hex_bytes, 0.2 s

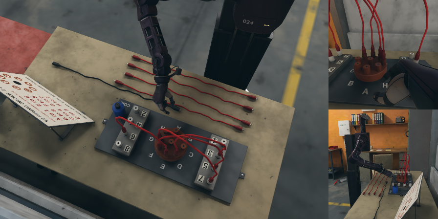R 19 1085 497, 49 77 -42, -61 -4 -79, 13, tips 13 21 104, 13 58 105, 5 36 62, -8 34 55, -18 33 50. Base. Camera 1178, 0 91 41, 100 1 0

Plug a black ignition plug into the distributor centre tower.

6BE7507DB9197E16E3D69800800800800800800800800800800800800800800800800800800
